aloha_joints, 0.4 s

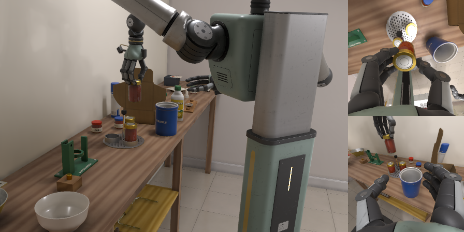R joints 27 58 -52 128 -18 2 143, 453 -5 224, 32 92 -20, 94 -33 0, 78, tips 0 -49 145, 23 47 147, 0 47 147, -23 47 146. L joints 138 46 -133 119 -71 25 -91, 462 272 273, 0 1 -100, 40 -92 -1, 46, tips 0 29 144, 23 -24 147, 0 -35 147, -23 -26 146. Torso joints 691. Base. Camera -937 883 590, 83 -48 -29, -49 -87 4
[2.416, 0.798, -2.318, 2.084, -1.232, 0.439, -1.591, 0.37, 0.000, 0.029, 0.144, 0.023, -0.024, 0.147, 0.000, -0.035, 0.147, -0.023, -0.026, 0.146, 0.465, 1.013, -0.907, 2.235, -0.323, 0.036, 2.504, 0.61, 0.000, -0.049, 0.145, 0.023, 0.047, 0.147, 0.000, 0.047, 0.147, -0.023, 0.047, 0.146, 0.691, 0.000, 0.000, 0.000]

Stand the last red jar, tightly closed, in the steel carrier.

[2.470, 1.007, -2.442, 1.999, -1.336, 0.364, -1.604, 0.25, 0.000, -0.001, 0.132, 0.023, -0.011, 0.143, 0.000, -0.011, 0.142, -0.023, -0.010, 0.141, 0.466, 1.013, -0.907, 2.234, -0.323, 0.036, 2.505, 0.62, 0.000, -0.049, 0.145, 0.023, 0.047, 0.147, 0.000, 0.047, 0.147, -0.023, 0.047, 0.146, 0.691, 0.000, 0.000, 0.000]
